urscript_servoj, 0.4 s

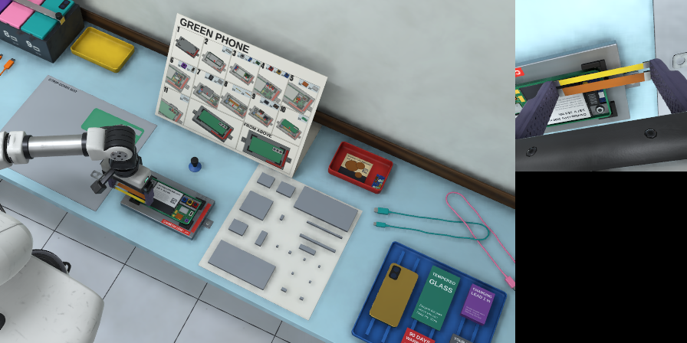R joints -71 99 77 130 74 94 119, 594 32 57, -1 0 -100, -1 100 0, 98. Torso joints 503. Base. Camera -40 -593 1627, 46 21 -86, 47 -88 4
servoj([-1.2429, 1.7331, 1.3445, 2.2619, 1.2979, 1.6448, 2.0855])
rq_move(29)
set_torso([0.503])
set_base([0.000, 0.000, 0.0000])

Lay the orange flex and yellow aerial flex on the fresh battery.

servoj([-1.0556, 1.7474, 1.3929, 2.2270, 1.3118, 1.5963, 1.9412])
rq_move(40)
